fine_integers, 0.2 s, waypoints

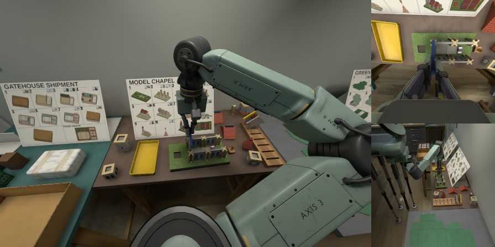R 555 -51 1021, 0 1 -100, 5 -100 -1, 6. Base. Head -5 43. Camera 239 -7 1345, 73 -7 -68, -9 -100 0
55467,-5060,102130,-31348,-800,-69,615,0,0,0,-887,7457

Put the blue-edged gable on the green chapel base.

55367,-5052,101530,-31308,-804,-82,14,-9,-6,1,-887,7457
